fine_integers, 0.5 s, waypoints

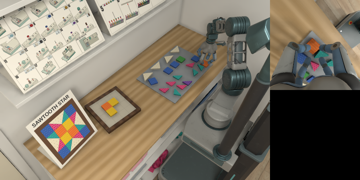R 363 -428 60, 0 0 -100, 2 100 0, 45, tips 0 -32 158, 32 0 157, 0 32 157, -32 0 157. Base. Camera -102 852 1229, 43 -49 -76, -76 -65 -1
36297,-42804,6010,-281,-31386,-69,4519,0,-3213,15758,3165,0,15731,0,3207,15737,-3179,0,15721,0,0,0

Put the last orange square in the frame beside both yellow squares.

35986,-44220,5724,-151,-31436,13,4533,0,-3155,15753,3175,0,15726,0,3152,15728,-3189,0,15716,-4,-1,-4
